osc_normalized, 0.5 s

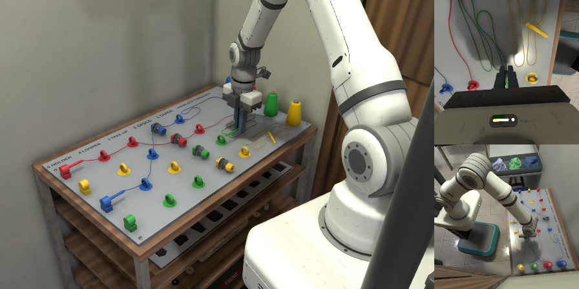R 586 -96 46, 0 0 -100, -98 -21 0, 6. Base. Camera -237 520 649, 70 -46 -55, -53 -85 2

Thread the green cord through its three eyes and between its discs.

[0.146, -0.058, -0.145, -0.001, -0.002, 0.077, 1.00, 0.000, 0.000, 0.000]
